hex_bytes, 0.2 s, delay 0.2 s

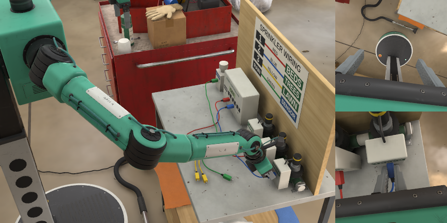R 316 1111 1025, 48 87 12, 25 0 -97, 13. L -214 776 1585, 0 100 0, 41 0 -91, 110. Base. Camera 1167, -2 62 78, 100 4 0

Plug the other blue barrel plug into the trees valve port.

7FB8037FB800800800B157FB7FE7FE800800800000800800800
